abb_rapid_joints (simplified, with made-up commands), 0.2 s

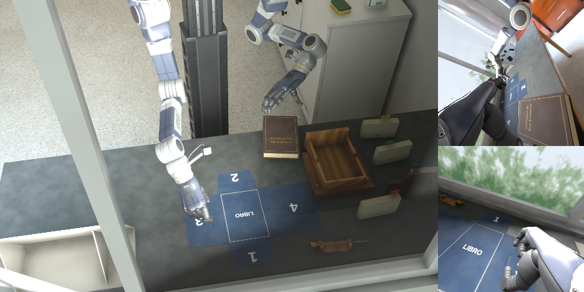R joints -15 16 29 78 20 -57 -5, 559 -171 51, 6 42 -91, 99 -14 0, 29, tips 16 16 107, 16 77 108, 6 43 75, -10 40 66, -21 39 60. L joints -4 -27 30 127 67 -87 -99, 300 166 155, 43 -14 -89, -20 95 -24, 96, tips 15 29 112, 21 -124 111, 4 -126 112, -12 -126 108, -30 -122 87. Torso joints 654. Base. Camera 1387 -357 1285, -65 17 -74, 28 96 -3
T_ROB_R: MoveAbsJ [-15.4,16.0,29.5,78.3,20.0,-57.3,-4.8], v10, fine, tool0;
T_ROB_R: g_MoveTo 29.3;
T_ROB_R: Set_thumb [15.6,15.9,107.2];
T_ROB_R: Set_index [16.0,77.0,107.6];
T_ROB_R: Set_middle [6.0,43.4,74.8];
T_ROB_R: Set_ring [-9.9,40.3,66.0];
T_ROB_R: Set_little [-21.1,39.2,59.7];
T_ROB_L: MoveAbsJ [-3.8,-26.6,29.9,126.5,66.6,-86.5,-99.3], v10, fine, tool0;
T_ROB_L: g_MoveTo 96.0;
T_ROB_L: Set_thumb [14.9,28.9,112.3];
T_ROB_L: Set_index [20.8,-124.3,111.3];
T_ROB_L: Set_middle [3.9,-125.7,111.7];
T_ROB_L: Set_ring [-12.5,-126.5,108.3];
T_ROB_L: Set_little [-29.6,-121.8,87.4];
Set_torso [653.8];
Set_base [0.0,0.0,0.0];

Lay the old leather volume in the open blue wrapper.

T_ROB_R: MoveAbsJ [-15.3,15.7,29.5,77.0,20.6,-55.8,-5.5], v50, fine, tool0;
T_ROB_R: g_MoveTo 23.8;
T_ROB_R: Set_thumb [16.6,19.9,106.2];
T_ROB_R: Set_index [17.0,72.0,106.6];
T_ROB_R: Set_middle [6.0,43.4,73.8];
T_ROB_R: Set_ring [-10.7,40.3,66.3];
T_ROB_R: Set_little [-21.1,39.2,58.7];
T_ROB_L: MoveAbsJ [-5.6,-27.2,32.5,123.7,68.3,-89.7,-110.9], v100, fine, tool0;
T_ROB_L: Set_thumb [14.9,31.9,111.3];
T_ROB_L: Set_index [20.8,-125.3,110.3];
T_ROB_L: Set_middle [3.9,-126.7,111.7];
T_ROB_L: Set_ring [-12.5,-125.5,109.3];
T_ROB_L: Set_little [-29.6,-120.8,88.4];
Set_base [-0.1,0.1,0.0];
